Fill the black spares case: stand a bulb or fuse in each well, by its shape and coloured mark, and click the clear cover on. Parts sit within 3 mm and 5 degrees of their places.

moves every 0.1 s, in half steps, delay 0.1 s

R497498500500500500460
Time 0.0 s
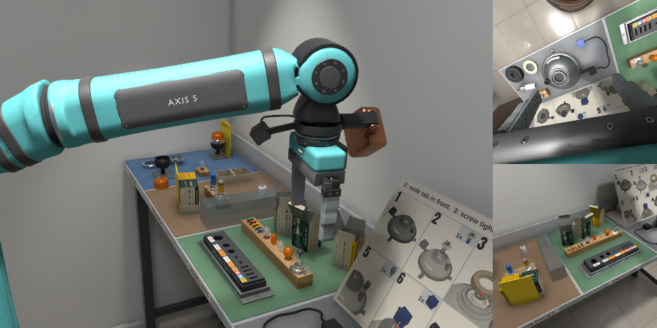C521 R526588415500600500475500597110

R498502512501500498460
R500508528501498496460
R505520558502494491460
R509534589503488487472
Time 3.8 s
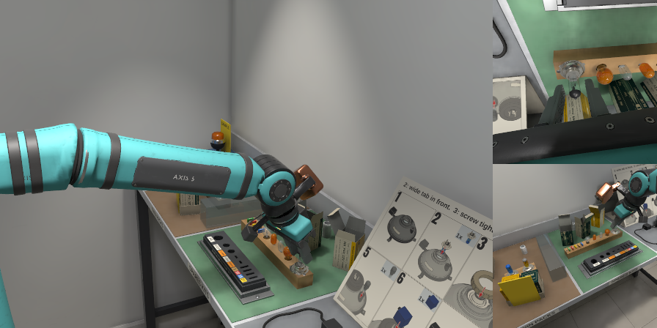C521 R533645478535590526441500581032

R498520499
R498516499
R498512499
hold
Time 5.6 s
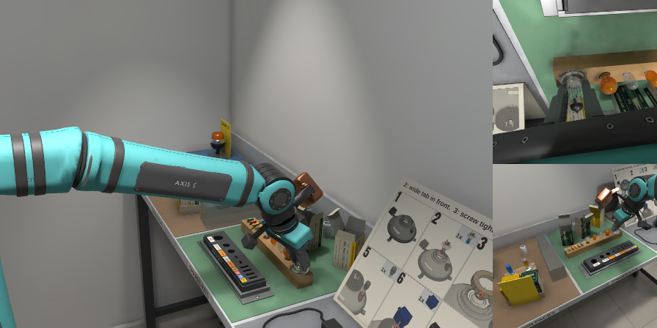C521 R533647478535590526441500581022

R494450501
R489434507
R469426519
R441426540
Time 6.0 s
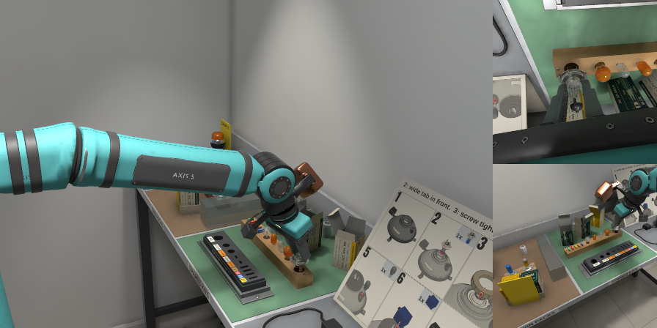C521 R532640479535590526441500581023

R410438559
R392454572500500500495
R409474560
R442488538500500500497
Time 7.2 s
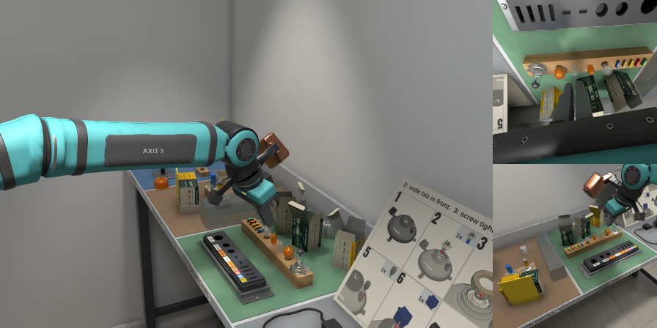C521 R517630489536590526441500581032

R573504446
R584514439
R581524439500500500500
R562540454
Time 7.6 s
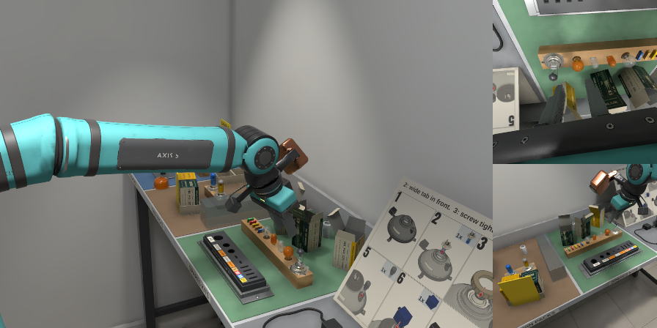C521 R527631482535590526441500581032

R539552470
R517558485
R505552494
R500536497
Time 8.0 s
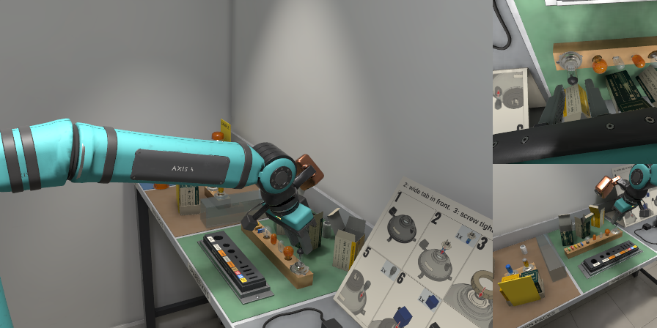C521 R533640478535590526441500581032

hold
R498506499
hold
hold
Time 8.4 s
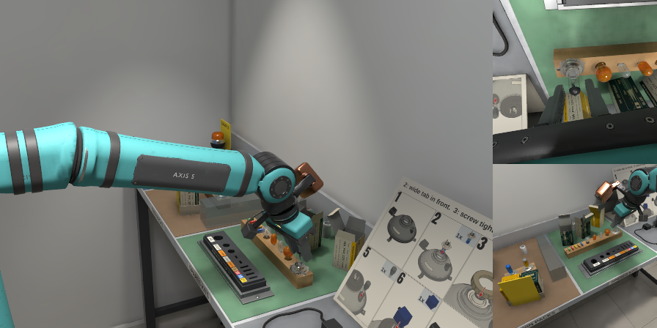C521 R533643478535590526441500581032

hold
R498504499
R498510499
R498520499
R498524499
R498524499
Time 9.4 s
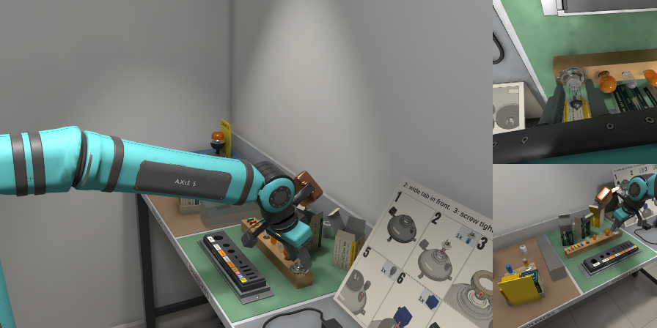C521 R533648478535590526441500581032

hold
hold
R498496499500498500494
hold
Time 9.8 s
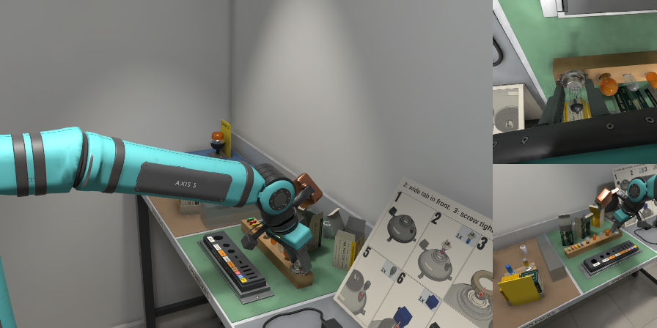C521 R533649478535590526441500580026

R498496499500500500494
R498498499500500500494
hold
R498498499500500500494
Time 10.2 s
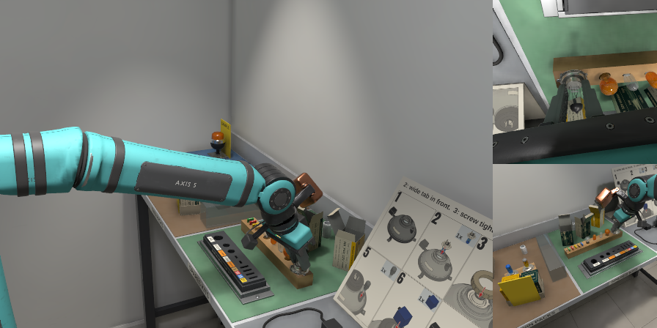C521 R533649478535590526440500580022

hold
R498498499500500500494
R497492500
R497482500
R498468499
R498460499
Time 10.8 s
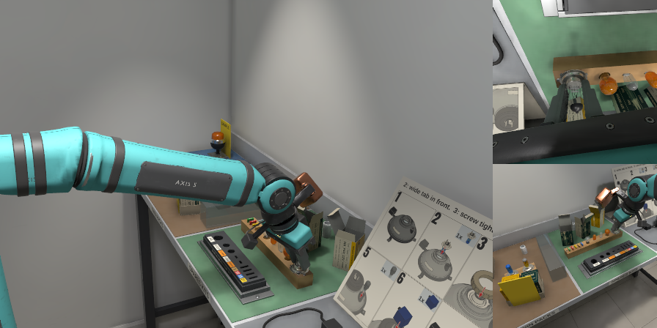C521 R533647478535590526440500580022

R494448501
R489434507
R468426521500498500500
R439426541500496500500
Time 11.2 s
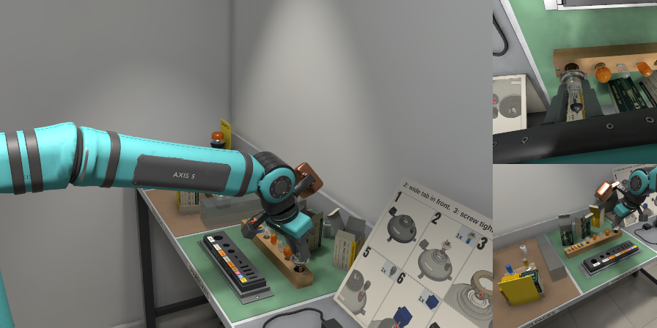C521 R532640479535590526441500580022

R412438560502494501500
R392454572502494501500
R382472578502492501500
R378486580
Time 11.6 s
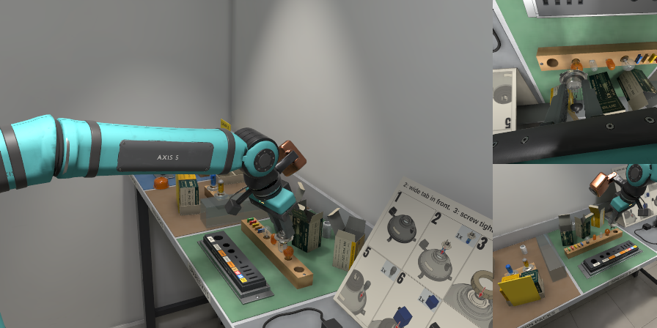C521 R519631487534590526438500579022

R377496581500492500500
R376504583502492501500
R380516581502492501500
R385532577502492501500
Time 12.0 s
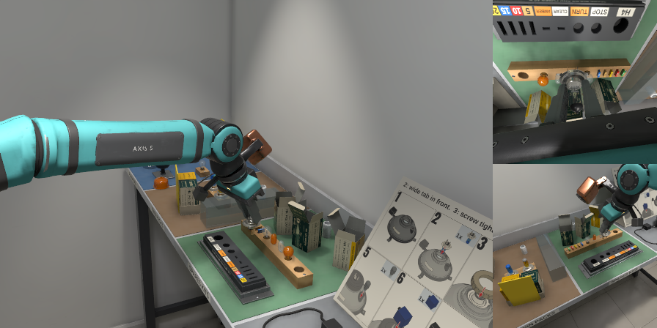C521 R498630502533590528435500576022

R404546564
R431552545
R459546523
R481530511
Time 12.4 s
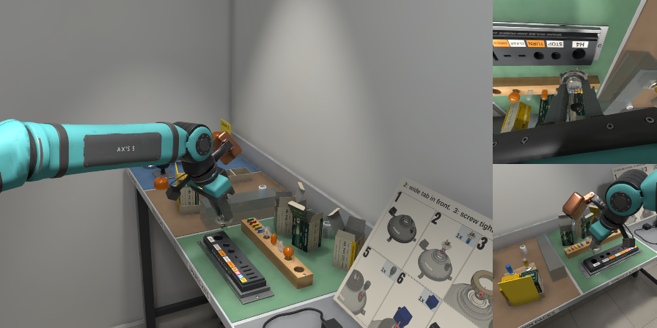C521 R487637510533590529433500575022

hold
hold
hold
hold
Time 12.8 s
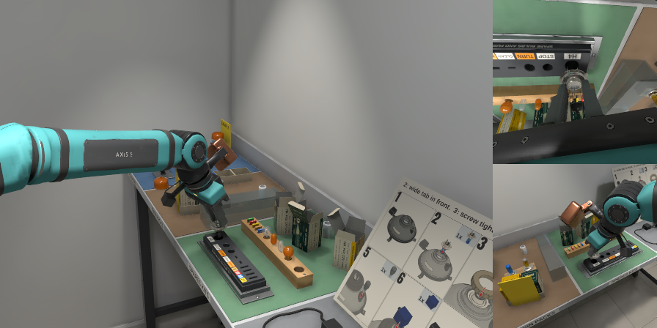C521 R485640511532590529433500575022

R498502499
R498506499
R498512499
R498516499
R498520499
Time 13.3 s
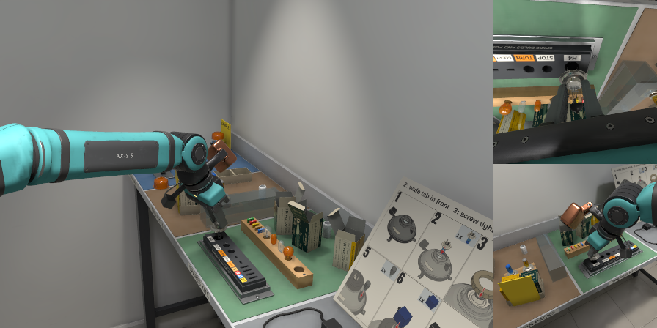C521 R485642511532590529433500575022

R498522499
R498522499
R498522499
R498518499
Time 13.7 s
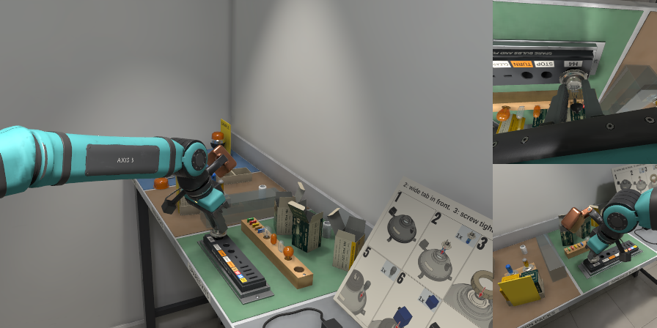C521 R485646511532590529433500575022

R498514499
R498510499
R498508499
hold
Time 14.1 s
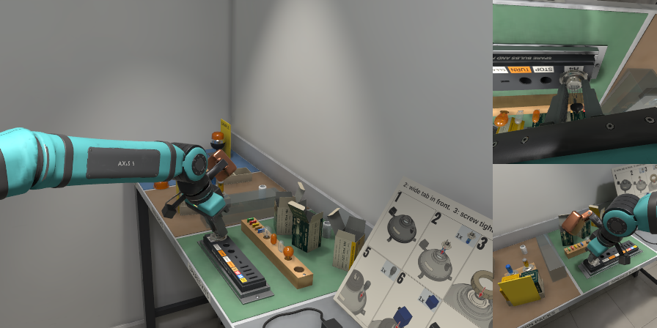C521 R485648511532590529433500575022

hold
hold
R497500498500500500510
hold
hold
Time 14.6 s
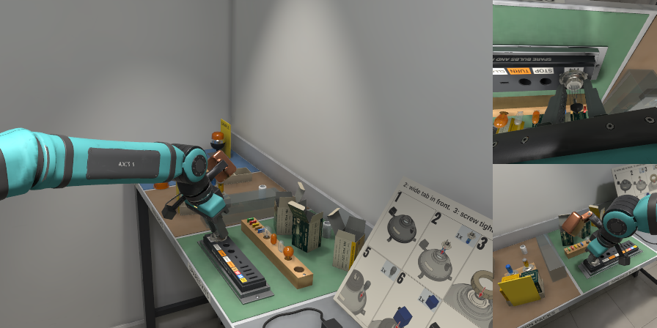C521 R485648511532590529433500574032

hold
R498488499
R498474499
R503448500501494498500
R508418499501486498500
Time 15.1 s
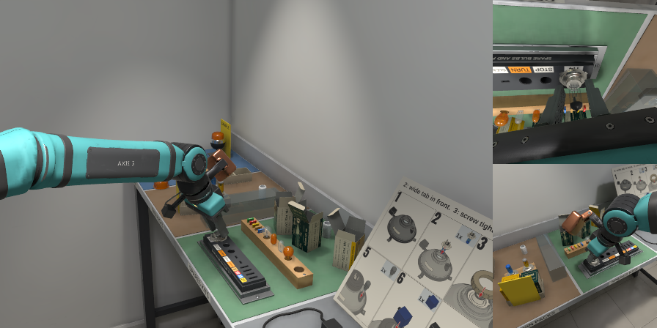C521 R485645511532590529433500574032

R533406500501474498500
R566416504500462500500
R599442507500454500500
R619470510500450500500
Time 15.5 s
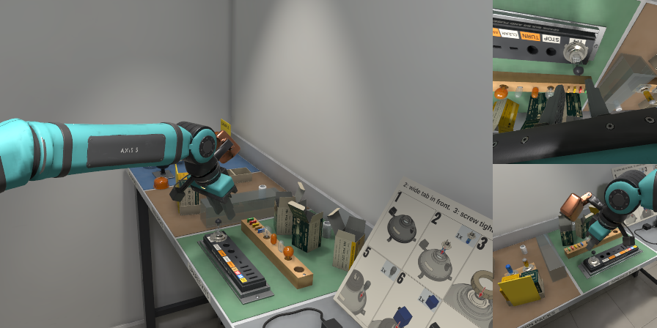C521 R495632512526590535420500559032

R623498508500448500500
R616528508500450500500
R593552505501456498500
R559564503501466498500
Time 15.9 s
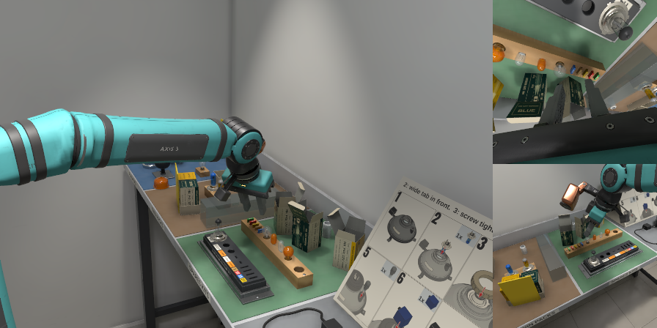C521 R513636513515590541407499537032

R528554500501478498500
R508532499
hold
hold
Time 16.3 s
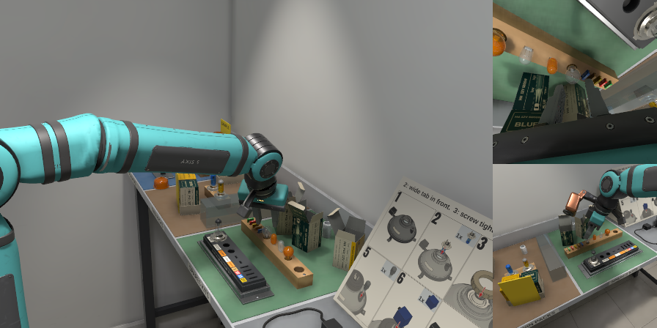C521 R515642513513590542405500530032

hold
hold
R498504499
R497510498
R497520498
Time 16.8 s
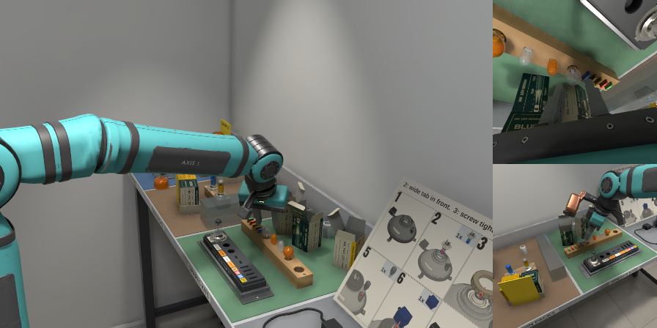C521 R515643513513590542405500530032

R497524498
R498524499
R498518499
R500514497
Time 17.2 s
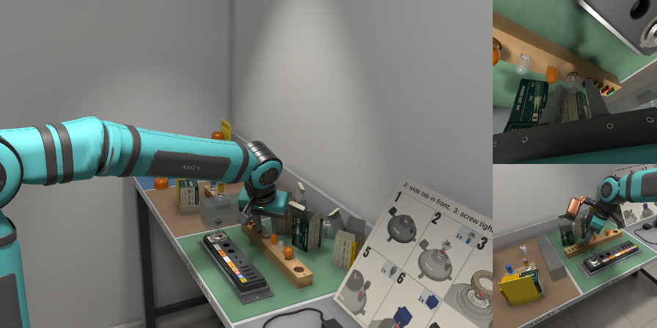C521 R515647513513590542405500530032

R500508497
R500504497
hold
R498498499500500500497
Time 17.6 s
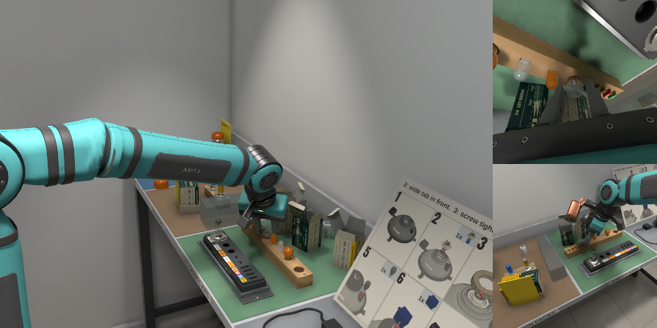C521 R515648513513590542405500530030

hold
R498498499500500500497
hold
R498498499500500500497
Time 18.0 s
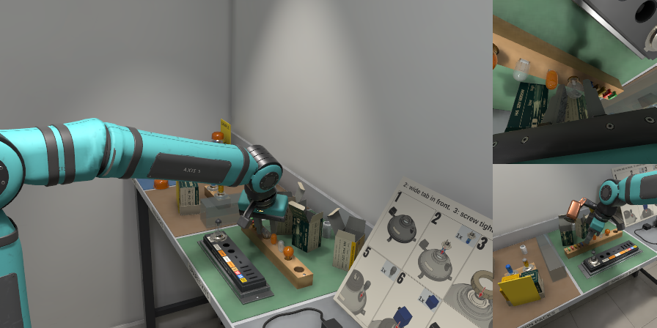C521 R515648513513590542405500530024

hold
R498498499500500500497
hold
R498496499500500500497
R498484499
R497470498
R494450495
R480438489
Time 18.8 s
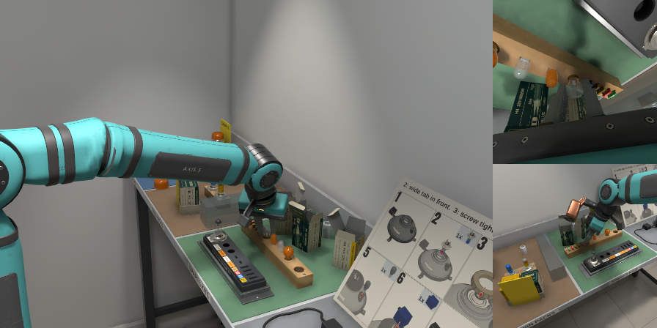C521 R515646513513590542405500530024

R449438475
R411448458
R381470444500500500497
R372492439
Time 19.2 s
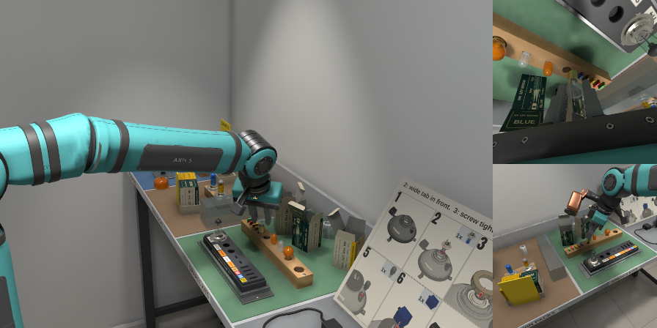C521 R507638510513590542405500530024

R392518450
R425534463
R458530479
hold
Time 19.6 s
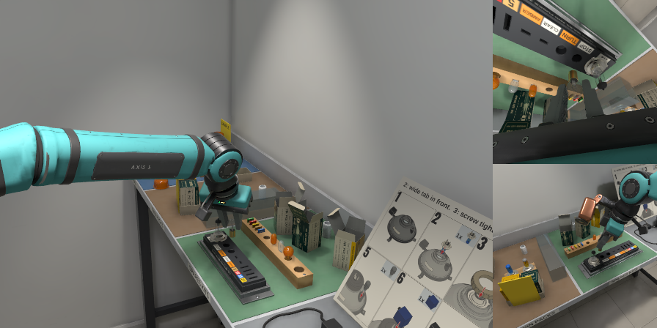C521 R491641502513590542405500530023

hold
hold
hold
hold
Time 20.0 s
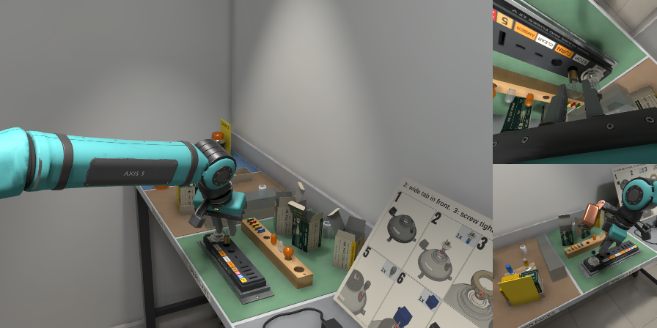C521 R490641501513590542405500530023

R497502500
R497506500
R497512500
R498516499
R498518499
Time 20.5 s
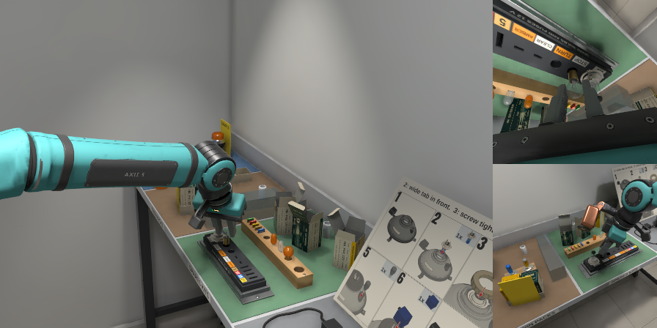C521 R490644502513590541405500530023

R498518499
R498516499
R498514499
R498510499
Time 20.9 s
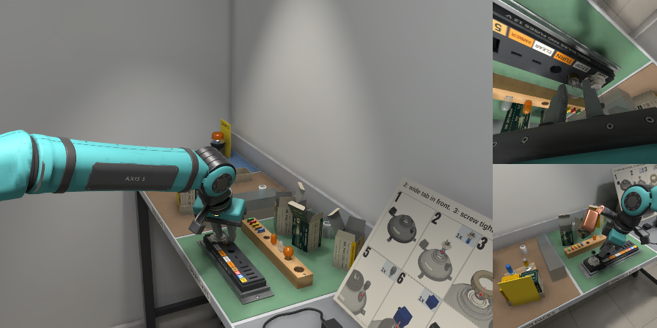C521 R490646502513590542405500530023

R498506499
hold
hold
hold
R498498499501500498509
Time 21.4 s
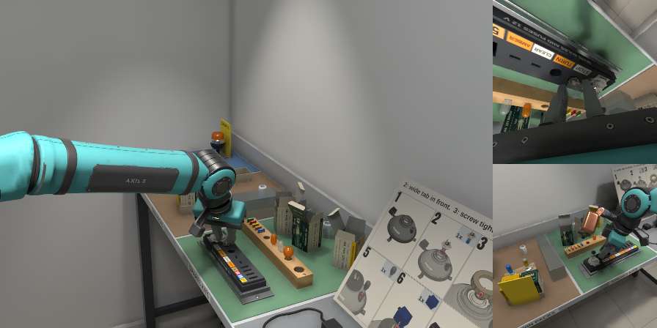C521 R490647502513590542405500530023

hold
hold
R498498499500500500500
R498496499
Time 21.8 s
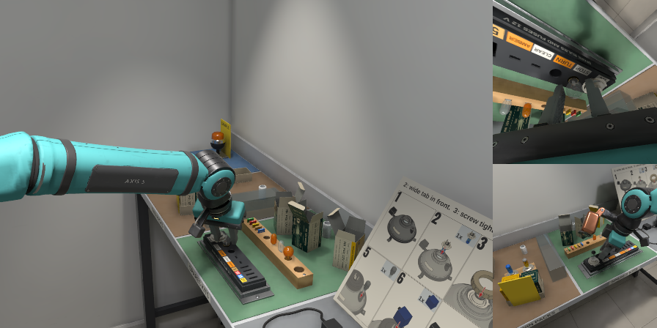C521 R490647502513590542405500530032

R498484499
R502466497
R516442492500494500500
R538428484500484500500
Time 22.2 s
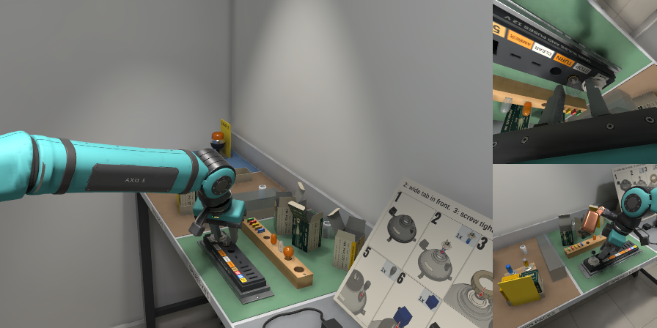C521 R490645502513590542405500530032

R571438475500472500500
R600460464500464500500
R622482456500458500500
R631494453500454500500
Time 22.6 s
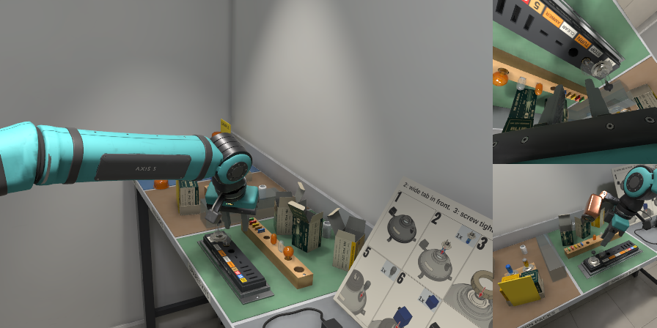C521 R501636498507590543401500516032

R630504452500454500500
R622516456500458500500
R591530465500468500500
R559538478500478500500
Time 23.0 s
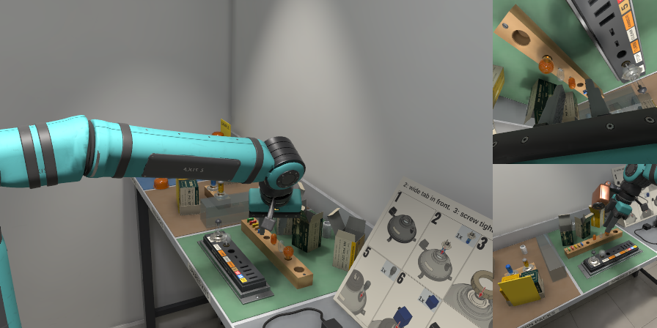C521 R522638490495590544400499490032

R527532488
hold
hold
hold
